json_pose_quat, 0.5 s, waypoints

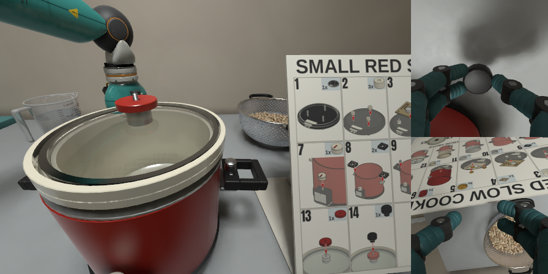R 437 -373 302, 0 0 -100, 11 99 0, 40, tips 0 -29 146, 12 28 147, -12 28 146. L 554 139 66, 0 0 -100, 77 -63 0, 26, tips 0 22 145, 12 -21 146, -12 -22 146. Base. Head -4 29. Camera 199 -6 272, 87 -6 -48, -7 -100 0
{"right": {"position": [0.437, -0.373, 0.302], "rotation": [0.001, 0.055, 0.999, -0.001], "gripper": 0.040, "thumb": [0.000, -0.029, 0.146], "index": [0.012, 0.028, 0.147], "middle": [-0.012, 0.028, 0.146]}, "left": {"position": [0.554, 0.139, 0.066], "rotation": [0.002, 0.903, 0.429, -0.001], "gripper": 0.026, "thumb": [0.000, 0.022, 0.145], "index": [0.012, -0.021, 0.146], "middle": [-0.012, -0.022, 0.146]}, "base": [0.000, 0.000, 0.000], "head": [-0.069, 0.505]}

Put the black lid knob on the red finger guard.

{"right": {"thumb": [0.000, -0.029, 0.145], "index": [0.012, 0.028, 0.146], "middle": [-0.012, 0.029, 0.146]}, "left": {"position": [0.525, 0.125, 0.198], "rotation": [0.000, 0.837, 0.548, -0.004], "gripper": 0.011, "thumb": [0.000, 0.013, 0.142], "index": [0.012, -0.016, 0.145], "middle": [-0.012, -0.015, 0.144]}, "base": [0.000, 0.000, -0.001]}
